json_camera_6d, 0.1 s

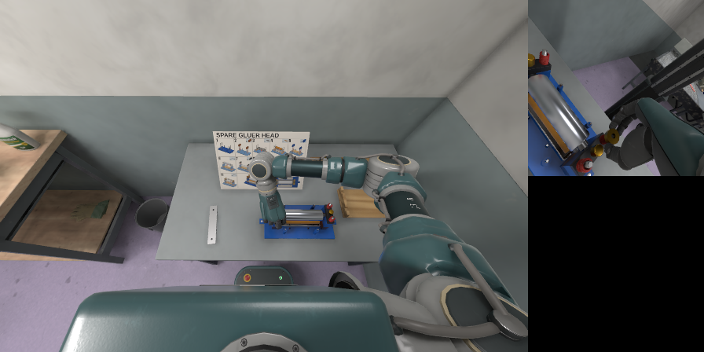R 44 148 646, 0 50 87, 32 82 -47, 20, tips 16 30 124, 23 65 124, 6 63 125, -10 40 65, -22 39 59. Base. Head 0 60. Camera 795, 0 -50 -86
{"arm": {"position": [0.044, 0.148, 0.646], "rotation": [0.946, -0.281, 0.162, 0.324, 0.821, -0.471], "gripper": 0.020, "thumb": [0.016, 0.030, 0.124], "index": [0.023, 0.065, 0.124], "middle": [0.006, 0.063, 0.125], "ring": [-0.010, 0.040, 0.065], "little": [-0.022, 0.039, 0.059]}, "base": [0.000, 0.000, 0.000], "head": [-0.001, 1.040]}

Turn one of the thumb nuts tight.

{"arm": {"position": [0.046, 0.149, 0.646], "rotation": [0.995, 0.084, -0.048, -0.097, 0.858, -0.504], "gripper": 0.002, "thumb": [0.019, 0.062, 0.110], "index": [0.021, 0.050, 0.119], "middle": [0.005, 0.049, 0.118], "ring": [-0.010, 0.040, 0.062], "little": [-0.021, 0.040, 0.056]}, "base": [0.000, 0.000, 0.000], "head": [-0.002, 1.040]}
